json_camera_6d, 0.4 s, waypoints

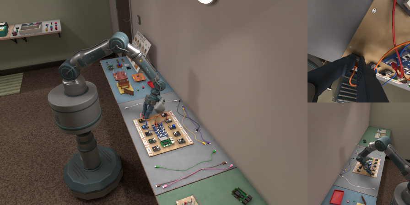R -56 101 1611, -37 89 25, 58 44 -68, 8. Base. Camera 1063, -3 -81 -58
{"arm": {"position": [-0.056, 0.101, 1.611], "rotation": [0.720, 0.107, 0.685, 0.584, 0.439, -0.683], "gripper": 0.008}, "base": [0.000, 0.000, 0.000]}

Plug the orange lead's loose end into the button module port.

{"arm": {"position": [-0.059, 0.109, 1.616], "rotation": [0.727, 0.109, 0.678, 0.583, 0.424, -0.693], "gripper": 0.007}, "base": [0.000, 0.000, 0.000]}
